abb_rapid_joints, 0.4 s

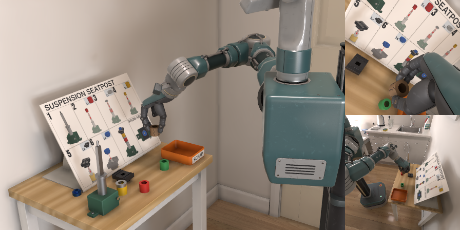R joints 118 80 -117 134 57 -80 81, 445 -290 927, 0 -1 -100, 91 -41 0, 26, tips 15 25 124, 24 65 126, 6 66 125, -10 42 56, -22 42 51. Torso joints 610. Base. Camera 137 979 1469, 18 -92 -36, -98 -18 -3
MoveAbsJ [117.9,79.9,-117.1,133.7,57.0,-80.2,80.9], vmax, fine, tool0;
g_MoveTo 25.6;
Set_thumb [14.9,25.2,124.3];
Set_index [23.6,65.4,125.5];
Set_middle [6.4,66.1,124.9];
Set_ring [-10.3,41.8,55.9];
Set_little [-21.9,41.7,50.8];
Set_torso [610.0];
Set_base [0.0,0.0,0.0];

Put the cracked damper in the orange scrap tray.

MoveAbsJ [113.6,100.2,-117.2,133.7,51.2,-72.1,63.8], vmax, fine, tool0;
g_MoveTo 10.2;
Set_thumb [15.9,38.2,121.3];
Set_index [22.6,58.9,124.0];
Set_middle [6.4,60.6,123.4];
Set_ring [-10.5,42.0,55.8];
Set_little [-21.5,41.7,50.6];
